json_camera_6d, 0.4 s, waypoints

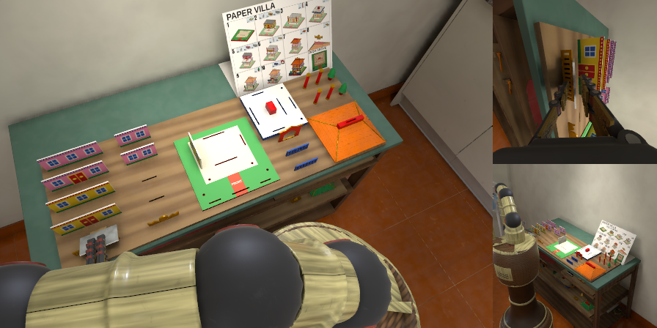R -401 228 901, -38 -45 81, -17 -83 -54, 26. Base. Camera 984, 6 -47 -88
{"arm": {"position": [-0.401, 0.228, 0.901], "rotation": [-0.909, 0.345, -0.235, -0.174, -0.826, -0.537], "gripper": 0.026}, "base": [0.000, 0.000, 0.000]}

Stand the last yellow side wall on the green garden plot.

{"arm": {"position": [-0.401, 0.227, 0.902], "rotation": [-0.908, 0.346, -0.236, -0.174, -0.826, -0.537], "gripper": 0.026}, "base": [0.000, 0.000, 0.000]}
